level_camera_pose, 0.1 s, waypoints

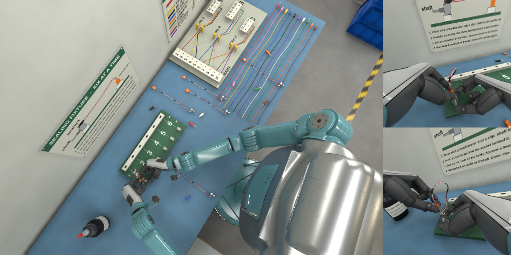R -208 1093 -9, -53 51 -68, -79 0 61, 8, tips 15 31 124, 15 62 125, 7 45 62. L -223 1054 -20, 19 85 49, 92 3 -40, 0, tips 16 -37 124, 18 -54 126, 7 -45 63. Base. Camera 1139, 0 98 20, 100 0 0
R448773248447551432421500561008t500500500i500500500m500500500 L444763245519585549592503460000t500500500i500500500m500500500 B500500500

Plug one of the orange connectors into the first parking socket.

R448773248447551432421500561000t501513496i502487496 L444763245519585549591503459000t503485495i501515494
